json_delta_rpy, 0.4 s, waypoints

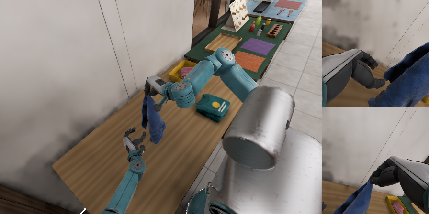R 541 -31 1228, 54 2 -84, 78 -38 49, 0, tips 14 43 125, 21 48 124, 6 50 127. L 567 58 1004, 22 -93 -30, -97 -23 0, 46, tips 15 -17 124, 21 -77 125, 4 -78 125. Base. Camera 154 329 1719, 44 -50 -75, -80 -60 -7

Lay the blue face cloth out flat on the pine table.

{"right": {"position": {"x": -0.2, "y": 0.7, "z": -0.3}, "thumb": {"thumb_x": 5.0, "thumb_y": 28.9, "thumb_z": -13.9}, "index": {"index_x": -1.6, "index_y": -15.3, "index_z": -7.6}, "middle": {"middle_x": -0.9, "middle_y": -12.9, "middle_z": -7.1}}, "left": {"position": {"x": 12.4, "y": -56.6, "z": -17.3}, "rotation": {"roll": -1.3, "pitch": -0.3, "yaw": -0.4}, "grip": 0.43, "thumb": {"thumb_x": -0.5, "thumb_y": -1.2, "thumb_z": -0.2}, "index": {"index_x": 0.0, "index_y": 1.7, "index_z": -0.2}, "middle": {"middle_x": 0.0, "middle_y": 2.7, "middle_z": -0.1}}, "base": {"forward": 0.0, "left": 0.2, "turn_left": 0.0}}
